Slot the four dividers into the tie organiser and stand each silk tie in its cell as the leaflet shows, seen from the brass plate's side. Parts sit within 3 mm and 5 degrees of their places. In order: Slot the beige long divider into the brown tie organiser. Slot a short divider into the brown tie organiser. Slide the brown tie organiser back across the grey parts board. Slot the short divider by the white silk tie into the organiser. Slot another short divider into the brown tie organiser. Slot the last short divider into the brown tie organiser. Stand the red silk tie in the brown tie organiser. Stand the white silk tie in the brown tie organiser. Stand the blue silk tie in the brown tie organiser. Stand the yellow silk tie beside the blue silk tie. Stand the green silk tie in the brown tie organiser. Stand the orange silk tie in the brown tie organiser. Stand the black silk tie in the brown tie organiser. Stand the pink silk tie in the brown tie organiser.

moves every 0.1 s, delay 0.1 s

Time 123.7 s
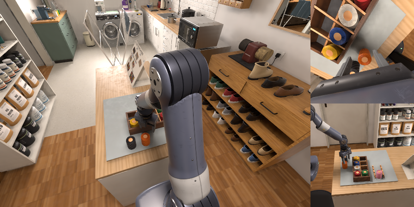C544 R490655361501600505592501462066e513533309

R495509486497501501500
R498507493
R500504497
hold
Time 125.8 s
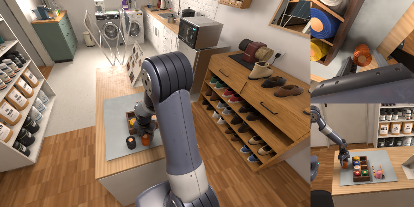C544 R487667355500600500592500461065e508537315

R501499500
R501499500
hold
hold
R501487500
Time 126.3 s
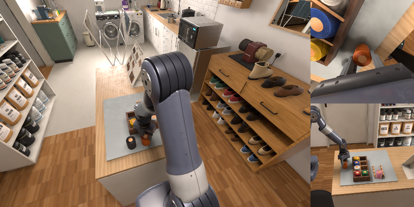C544 R487667355500600500592500461050e508537315

R501473501
R501462505
R502458511500501500500
R505463525500502500500
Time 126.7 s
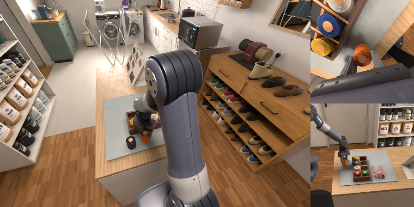C544 R487656356500600500592500461050e511533309

R507472539500502500500
R508481548500502500500
R508487550500502500500
R509492551500503500500
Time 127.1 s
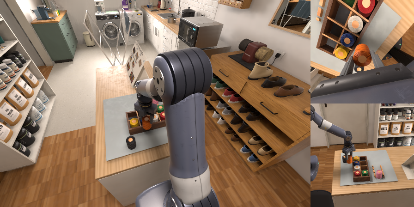C544 R490643372500600500591500458050e514533310

R509495550501503500500
R508499546501502500500
R507501540501502500500
R506504532
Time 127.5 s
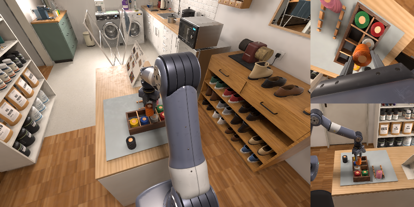C544 R493641394500600500589500454050e514541324

R505506524
R503507514
R501506506500501500500
R501503502
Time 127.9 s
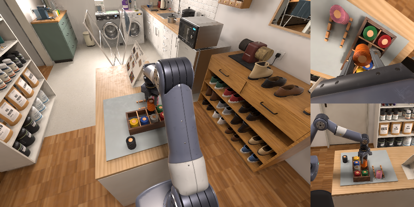C544 R495644405500600500588500453050e514548332

R501501500
hold
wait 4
R500498498
hold
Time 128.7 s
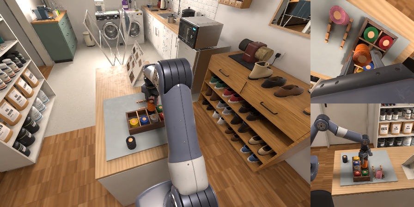C544 R495645406500600500588500452050e514549333

hold
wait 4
R501507498
R502515498
R502520499
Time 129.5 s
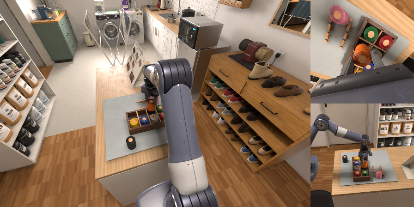C544 R495646405500600500588500452050e514549333

R501520499
R501521499
R501521499
R501518499
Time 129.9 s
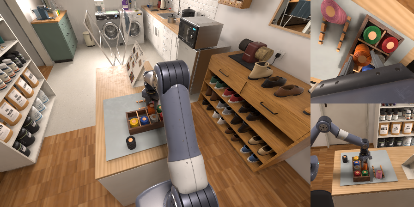C544 R495655405500600500588500452050e513552336

R500514499
R500510499
R501507499
R501503499
